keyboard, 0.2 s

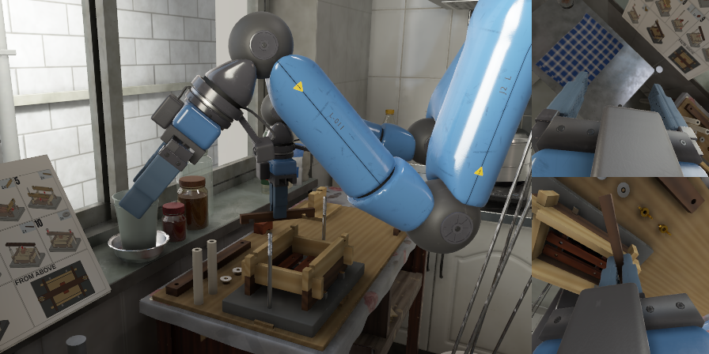R 29 334 1020, 1 100 1, -29 -1 96, 11. L -149 161 569, -64 76 -7, -11 0 99, 94. Base. Camera 496, 0 24 97, 100 -1 0

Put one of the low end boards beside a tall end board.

R> a4 r7 s51 e15 x11
